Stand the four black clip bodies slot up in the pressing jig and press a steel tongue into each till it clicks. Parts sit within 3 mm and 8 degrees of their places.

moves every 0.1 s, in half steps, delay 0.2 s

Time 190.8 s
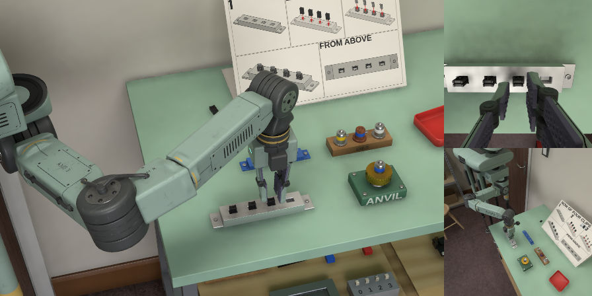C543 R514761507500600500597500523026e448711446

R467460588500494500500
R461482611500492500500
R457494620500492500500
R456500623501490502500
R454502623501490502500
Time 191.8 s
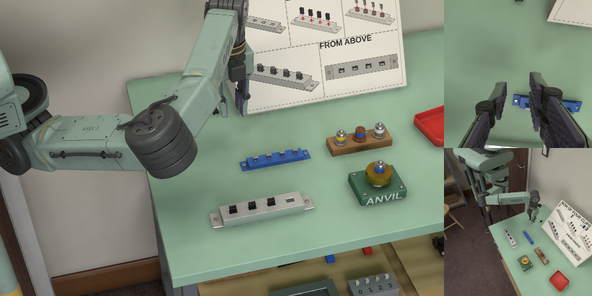C543 R493751564500600500593500536028e469699477

R469514588502494499500e533520574
R479534560
R488550532502498499500
R496548514
R499532502
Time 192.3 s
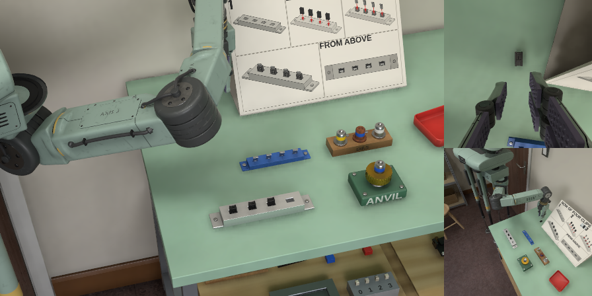C543 R486758584500600500591500541028e477704495

R499514498
R499504498
R500500500
hold
R501500502
R496508509
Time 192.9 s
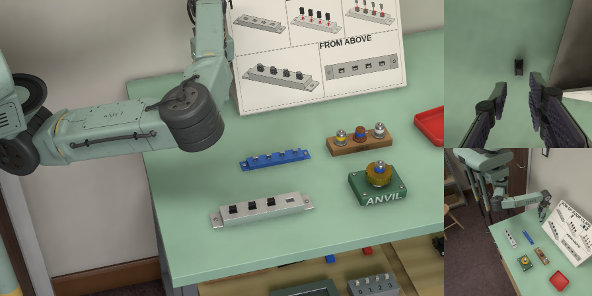C543 R485762584500600500591500541028e478706494

R491518521
R488530530
R488536532
R490538524
R494538510
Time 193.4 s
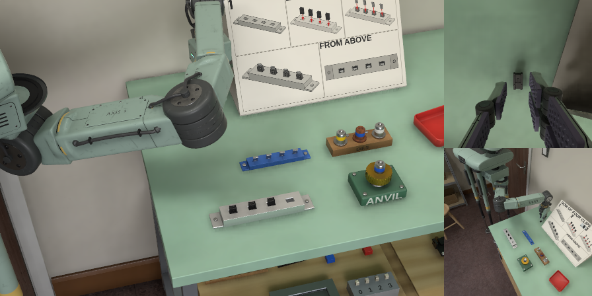C543 R483768590500600500591500541028e480708500

R499530502
R500520500
R500510500
hold
hold
